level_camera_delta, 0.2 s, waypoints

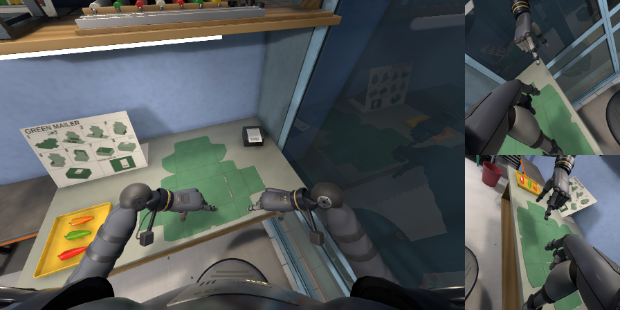R 114 555 194, -14 99 4, -96 -14 25, 72, tips 15 -12 123, 15 105 124, 6 44 75, -10 40 66, -22 39 60. L -117 555 193, 13 99 4, -96 14 -26, 72, tips 15 12 123, 15 -106 124, 6 -44 75, -10 -40 66, -21 -39 60. Base. Head 0 50. Camera 704, 0 77 64, 100 0 0

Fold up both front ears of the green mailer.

R500500500500500500499t500500500i500500501m500500500r500500500l500500500 L500500500500500500499t500500500i500500500m500501500r500500500l500500500 B501500548
